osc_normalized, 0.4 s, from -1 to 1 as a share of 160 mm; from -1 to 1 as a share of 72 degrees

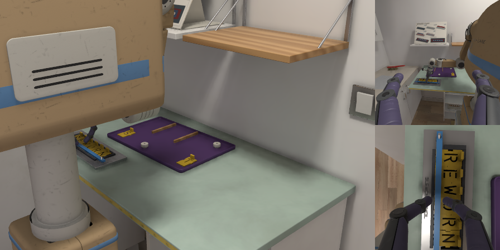R 439 -277 42, 30 0 -95, -2 -100 0, 19, tips 0 -18 146, 0 17 147. L 249 232 444, 12 -99 -7, -99 -12 2, 126, tips 0 75 146, 0 -74 147. Base. Camera -781 311 614, 70 -61 -37, -66 -75 -1

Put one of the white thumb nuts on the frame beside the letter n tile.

[-0.077, -0.181, 0.113, -0.009, -0.035, -0.065, 0.42, 0.000, -0.056, 0.000, 0.000, 0.055, 0.000, 0.000, 0.000, 0.000, 0.000, 0.000, 0.000, -1.00, 0.000, 0.000, 0.000, 0.000, 0.000, 0.000, 0.000, 0.000, 0.000]
